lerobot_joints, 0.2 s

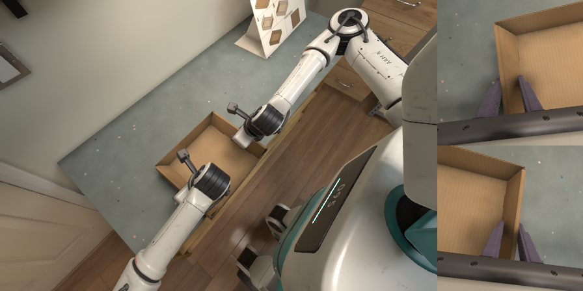R joints 94 34 -110 124 -121 84 92, 434 -150 40, 40 -16 -90, 1 -98 18, 29. L joints 64 32 -77 123 -133 104 81, 431 122 44, 39 10 -92, 1 -99 -11, 36. Torso joints 365. Base. Camera 237 178 688, 30 -34 -89, -76 -65 -1
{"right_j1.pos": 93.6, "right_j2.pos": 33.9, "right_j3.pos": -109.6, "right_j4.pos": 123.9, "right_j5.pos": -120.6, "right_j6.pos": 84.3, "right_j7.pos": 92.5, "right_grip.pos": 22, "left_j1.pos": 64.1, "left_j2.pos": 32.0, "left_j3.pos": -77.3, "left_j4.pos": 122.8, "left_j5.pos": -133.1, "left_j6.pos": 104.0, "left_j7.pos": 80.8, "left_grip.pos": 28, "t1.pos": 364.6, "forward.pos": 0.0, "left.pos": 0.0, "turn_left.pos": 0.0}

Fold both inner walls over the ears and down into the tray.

{"right_j1.pos": 92.8, "right_j2.pos": 32.9, "right_j3.pos": -110.8, "right_j4.pos": 122.0, "right_j5.pos": -120.3, "right_j6.pos": 84.8, "right_j7.pos": 91.8, "right_grip.pos": 15, "left_j1.pos": 67.7, "left_j2.pos": 29.6, "left_j3.pos": -83.9, "left_j4.pos": 119.7, "left_j5.pos": -132.4, "left_j6.pos": 104.7, "left_j7.pos": 81.7, "left_grip.pos": 20, "t1.pos": 363.4, "forward.pos": 0.0, "left.pos": -0.1, "turn_left.pos": 0.0}
